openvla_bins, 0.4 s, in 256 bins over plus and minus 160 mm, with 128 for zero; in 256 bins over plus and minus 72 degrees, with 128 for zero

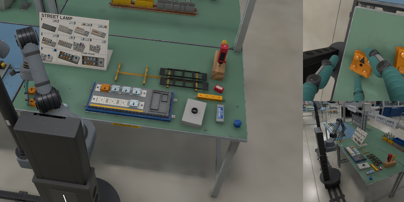R -658 -2 1841, -11 90 43, -77 -35 53, 63. Base. Camera 1453, 3 -65 -76

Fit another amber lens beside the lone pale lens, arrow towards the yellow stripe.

128 130 130 128 128 128 126 128 128 128
